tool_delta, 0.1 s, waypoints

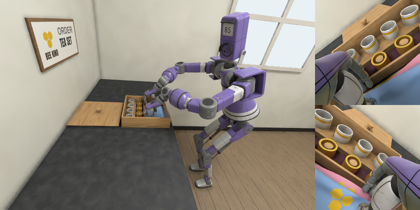R -18 593 1076, 0 100 0, -100 0 -9, 21, tips 15 29 124, 21 65 126, 4 65 125, -12 66 121. L 0 594 890, 0 100 0, 100 0 9, 21, tips 15 -29 124, 21 -65 125, 4 -65 125, -13 -66 122. Base. Camera 648, 5 49 87, 100 -10 0

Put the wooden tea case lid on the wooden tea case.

R499500484500500501501t500500500i500501500m500500500r500500500 L500500484500500500499t500501500i500500500m500500500r500500500 B501499500
